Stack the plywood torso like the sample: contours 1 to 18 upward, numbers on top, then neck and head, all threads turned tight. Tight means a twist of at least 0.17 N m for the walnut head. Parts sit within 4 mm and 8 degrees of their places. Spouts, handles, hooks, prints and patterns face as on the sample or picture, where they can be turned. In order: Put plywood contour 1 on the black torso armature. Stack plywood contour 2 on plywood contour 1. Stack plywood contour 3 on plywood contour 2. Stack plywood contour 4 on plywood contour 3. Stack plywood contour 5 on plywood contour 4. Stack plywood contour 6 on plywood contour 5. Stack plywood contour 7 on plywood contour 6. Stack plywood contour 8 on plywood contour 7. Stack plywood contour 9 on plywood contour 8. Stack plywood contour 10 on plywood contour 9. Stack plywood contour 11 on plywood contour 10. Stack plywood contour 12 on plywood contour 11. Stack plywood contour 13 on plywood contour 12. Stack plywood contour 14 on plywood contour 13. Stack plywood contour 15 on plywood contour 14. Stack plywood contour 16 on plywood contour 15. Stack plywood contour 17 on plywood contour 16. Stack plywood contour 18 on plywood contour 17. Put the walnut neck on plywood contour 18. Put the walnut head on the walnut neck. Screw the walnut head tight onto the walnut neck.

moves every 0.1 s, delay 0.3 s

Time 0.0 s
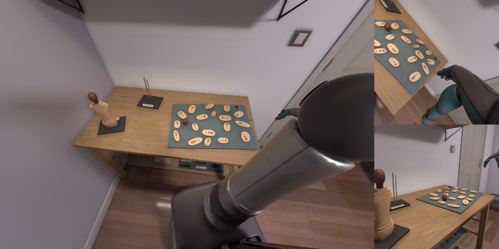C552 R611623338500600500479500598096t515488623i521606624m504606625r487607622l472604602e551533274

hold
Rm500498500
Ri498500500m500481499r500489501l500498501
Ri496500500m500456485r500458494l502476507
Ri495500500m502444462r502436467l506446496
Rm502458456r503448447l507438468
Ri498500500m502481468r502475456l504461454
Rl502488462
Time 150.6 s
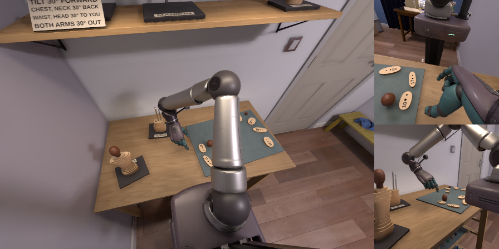C552 R505670348546589503506500400049t515503625i515591626m506543575r490540566l479539559e533570337

R529530507500482500500
R521525507500488500500
R513518504
R507511502
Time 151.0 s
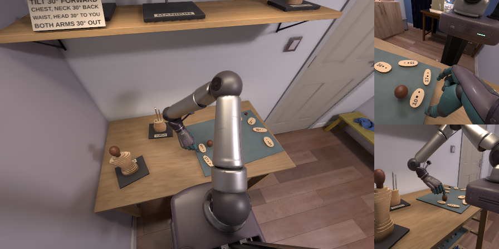C552 R516679349543589515532500405049t515503625i515591626m506543575r490540566l479539559e534571338

hold
hold
hold
hold
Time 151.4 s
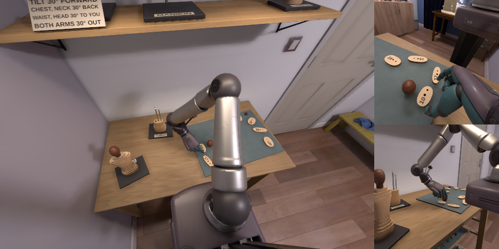C552 R521686351542589519542500409049t515503625i515591626m506543575r490540566l479539559e535574340

hold
hold
R500500500
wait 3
R506506502
R511513505
R515520506
R514522505
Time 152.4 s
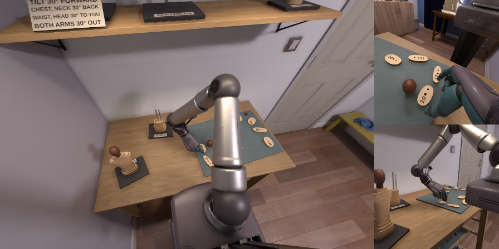C552 R521687351542589519542500409049t515503625i515591626m506543575r490540566l479539559e534575340

R511520503
R507518502t500504500i500496500
R504513501t500510500i500490500
R502510500t500510500i500490500
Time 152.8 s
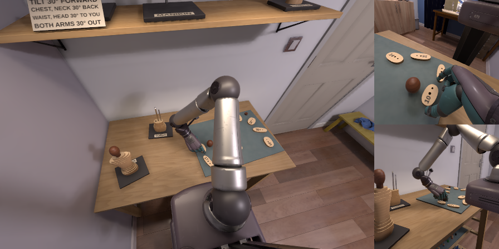C552 R525692353542589519542500409049t515503625i515591626m506543575r490540566l479539559e535578342

Rt500500499i500501500
Rt500504500i501496500m500500498r500500499l500500499
Rt500512499i501489499m500500497r500500497l500500497
Rt501518499i502483499m500500497l501500497
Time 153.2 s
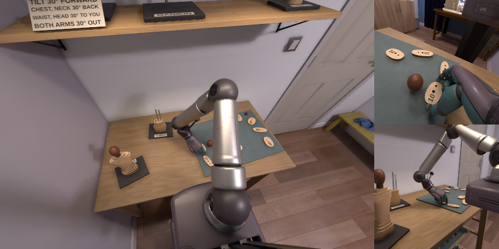C552 R526697353542589519542500409039t515509625i515584626m506543575r490540566l479539559e535582344

R501501499i501485499m500500497r500500497
R501500499t501520498i501483498m500500497r500500497l501501498
R501496499m500500497l501500498
R501491499m500500497r500500497l500500498
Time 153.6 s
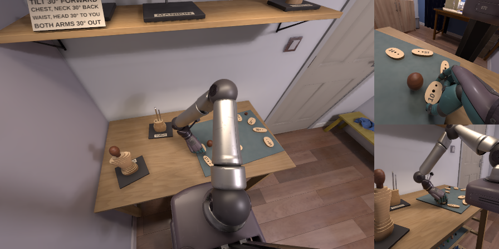C552 R526698353541589519542500409038t515510624i516583626m506543572r490540564l479539557e535582344

R501482499m500500497r500500497l500500498
R500476500
R500480500m500500497r500501497l500501498
R501487499
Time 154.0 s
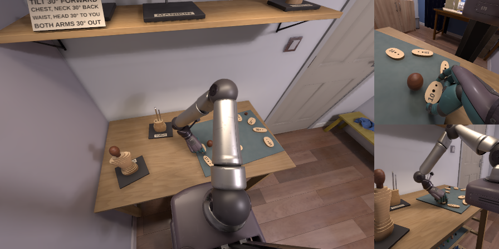C552 R527696353541589519542500409038t515511625i515583626m507544568r491540560l479540554e536580343

hold
R501498499m500501498r499501499l500501499
hold
hold
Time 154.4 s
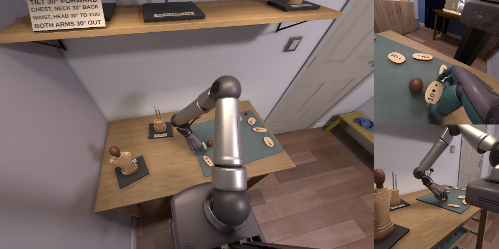C552 R526691354541589519542500409038t515511625i515583626m507544565r491541558l479540552e536577342

R498493501500502500500r500501499l500501499
R496486502500505500500
R494480504500512501500
R493479504500518500500
